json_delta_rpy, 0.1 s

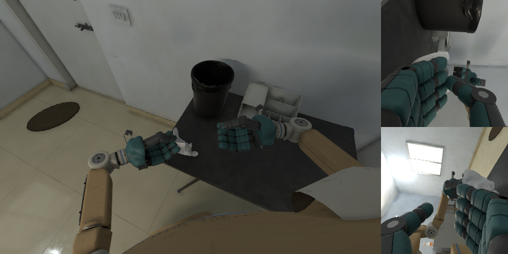R 374 -276 970, 35 94 -3, 11 -7 -99, 45, tips 0 -37 180, 43 34 183, 14 34 183, -14 34 183, -43 34 183. L 454 -76 886, 10 -99 -13, 1 -13 99, 0, tips 0 14 181, 43 -5 184, 14 -5 184, -14 -5 184, -43 -5 184. Camera 86 -29 1488, 55 -20 -81, -35 -94 0

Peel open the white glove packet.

{"right": {"position": {"x": 0.5, "y": -0.2, "z": -2.3}, "rotation": {"roll": -1.7, "pitch": -1.7, "yaw": 1.8}}, "left": {"position": {"x": -4.3, "y": 5.7, "z": -9.9}, "rotation": {"roll": 0.2, "pitch": 0.1, "yaw": 2.6}}}
